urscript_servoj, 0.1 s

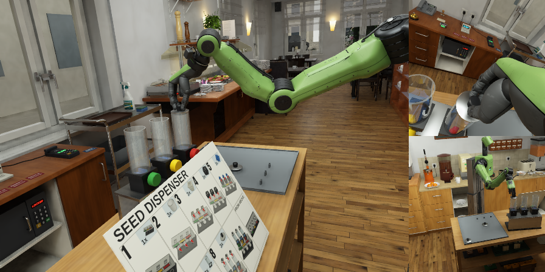R joints 54 32 80 -103 43, 624 -466 332, 14 5 -99, 48 -88 2, 11, tips 15 30 124, 24 57 125, 6 55 124, -10 43 55. Torso joints 822. Base. Camera 842 440 519, -29 -91 -30, -94 33 -8
servoj([0.9368, 0.5599, 1.3881, -1.7892, 0.7565])
rq_move(226)
set_thumb([0.015, 0.030, 0.124])
set_index([0.024, 0.057, 0.125])
set_middle([0.006, 0.055, 0.124])
set_ring([-0.010, 0.043, 0.055])
set_torso([0.822])
set_base([0.000, 0.000, 0.0000])

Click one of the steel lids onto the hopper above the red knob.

servoj([0.9152, 0.5545, 1.3622, -1.7624, 0.7646])
rq_move(255)
set_thumb([0.018, 0.057, 0.113])
set_index([0.021, 0.043, 0.119])
set_middle([0.005, 0.044, 0.118])
set_ring([-0.010, 0.042, 0.056])
set_torso([0.821])
set_base([0.000, 0.000, -0.0001])
